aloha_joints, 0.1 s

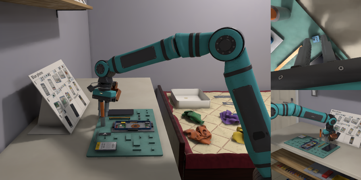R joints 20 17 91 10 70 91, 789 -230 833, 7 15 -99, 91 -42 0, 22. Base. Camera 538 821 1274, 8 -95 -29, -100 -8 -1
[0.355, 0.305, 1.597, 0.182, 1.224, 1.587, 0.20, 0.000, 0.000, 0.000]

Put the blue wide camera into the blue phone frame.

[0.334, 0.303, 1.576, 0.109, 1.250, 1.591, 0.20, 0.000, 0.000, 0.000]
